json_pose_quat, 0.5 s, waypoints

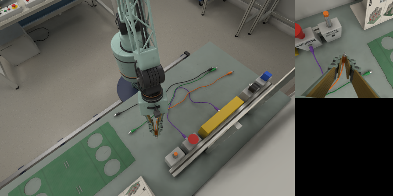R 538 -497 101, 20 -27 -94, -79 -62 1, 12. Base. Camera 703 -707 953, -31 35 -88, 84 54 -8
{"arm": {"position": [0.538, -0.497, 0.101], "rotation": [0.077, 0.887, -0.431, 0.149], "gripper": 0.012}, "base": [0.000, 0.000, 0.000]}

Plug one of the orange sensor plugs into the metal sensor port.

{"arm": {"position": [0.581, -0.519, 0.091], "rotation": [0.048, 0.946, -0.274, 0.166], "gripper": 0.000}}
